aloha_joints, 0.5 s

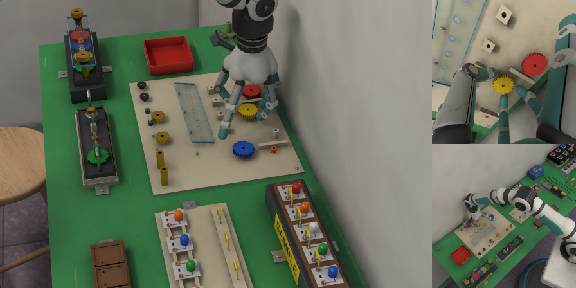R joints 2 57 71 0 52 40, 723 -20 23, 0 0 -100, 75 -66 0, 50, tips 0 -33 147, 113 -36 129, 20 27 147, -19 27 146, -113 -37 129. Torso joints 668. Base. Camera 64 -922 904, 41 63 -66, 85 -53 1
[0.032, 0.990, 1.237, 0.000, 0.910, 0.695, 0.32, 0.000, -0.033, 0.147, 0.113, -0.036, 0.129, 0.020, 0.027, 0.147, -0.019, 0.027, 0.146, -0.113, -0.037, 0.129, 0.668, 0.000, 0.000, 0.000]

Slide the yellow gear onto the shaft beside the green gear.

[0.031, 0.992, 1.238, 0.000, 0.907, 0.696, 0.25, 0.000, -0.028, 0.147, 0.114, -0.037, 0.129, 0.017, 0.023, 0.147, -0.016, 0.023, 0.146, -0.112, -0.036, 0.130, 0.668, 0.000, 0.000, 0.000]
